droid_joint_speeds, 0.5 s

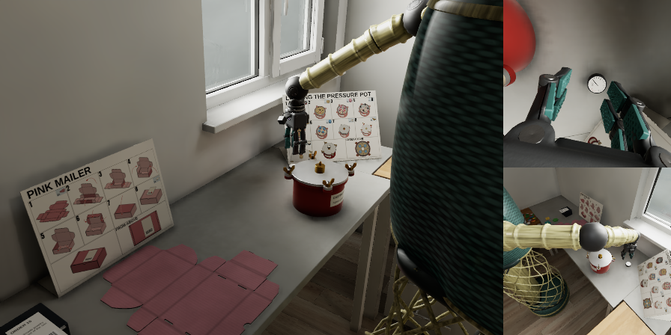R joints 97 26 45 71 -66 -55 -46, 892 -238 135, -1 0 -100, 98 -18 -1, 56. Torso joints 838. Base. Camera -343 756 810, 76 -49 -44, -54 -84 0

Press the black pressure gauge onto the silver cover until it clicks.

[-0.18, -0.06, 0.02, -0.29, 0.08, 0.02, -0.20, 0.50, 0.000, 0.000, 0.000, 0.000]
